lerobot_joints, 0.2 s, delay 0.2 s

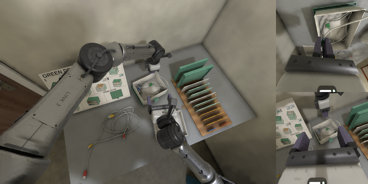R joints 16 22 -53 129 -18 -62 -137, 438 -14 267, 87 38 -32, 40 -91 0, 85. L joints 83 3 -123 44 110 -62 -22, 656 66 152, 0 0 -100, -88 -48 0, 10. Torso joints 576. Base. Head 17 66. Camera 217 18 802, 39 12 -91, 29 -96 0
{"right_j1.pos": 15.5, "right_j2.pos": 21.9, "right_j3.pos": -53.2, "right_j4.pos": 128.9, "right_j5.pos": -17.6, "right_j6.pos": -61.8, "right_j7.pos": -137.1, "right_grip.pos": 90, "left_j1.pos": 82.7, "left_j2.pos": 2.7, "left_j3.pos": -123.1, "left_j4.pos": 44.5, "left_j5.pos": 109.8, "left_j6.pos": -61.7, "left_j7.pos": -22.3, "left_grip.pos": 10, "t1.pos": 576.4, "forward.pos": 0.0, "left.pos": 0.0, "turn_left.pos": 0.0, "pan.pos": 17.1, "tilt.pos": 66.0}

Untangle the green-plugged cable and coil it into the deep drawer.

{"right_j1.pos": 15.6, "right_j2.pos": 21.8, "right_j3.pos": -53.2, "right_j4.pos": 128.8, "right_j5.pos": -17.7, "right_j6.pos": -61.7, "right_j7.pos": -137.0, "right_grip.pos": 90, "left_j1.pos": 82.9, "left_j2.pos": 4.5, "left_j3.pos": -123.9, "left_j4.pos": 47.9, "left_j5.pos": 109.0, "left_j6.pos": -60.1, "left_j7.pos": -16.2, "left_grip.pos": 0, "t1.pos": 576.4, "forward.pos": 0.1, "left.pos": -0.1, "turn_left.pos": 0.0, "pan.pos": 17.1, "tilt.pos": 66.0}
